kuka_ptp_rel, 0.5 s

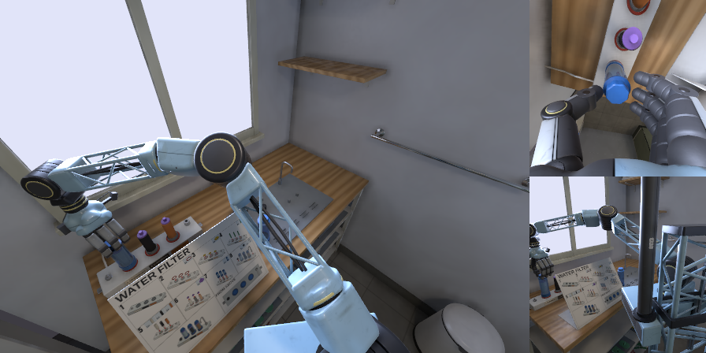R joints -29 59 63 70 -49 83 -148, 465 690 1019, -4 -6 -100, -57 -82 7, 50, tips 0 -38 176, 30 35 178, 0 35 178, -30 35 178. Torso joints 475. Base. Camera 25 195 1636, 76 -8 -64, -10 -99 0

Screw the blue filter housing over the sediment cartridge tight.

PTP_REL {A1 -0.12, A2 0.02, A3 -0.25, A4 -0.31, A5 0.23, A6 0.00, A7 0.83}
GRIP(33.9)
SET_thumb({thumb_x 0.0, thumb_y 7.7, thumb_z 0.1})
SET_index({index_x 0.0, index_y -5.2, index_z -0.1})
SET_middle({middle_x 0.0, middle_y -5.9, middle_z 0.1})
SET_ring({ring_x 0.0, ring_y -6.0, ring_z 0.0})
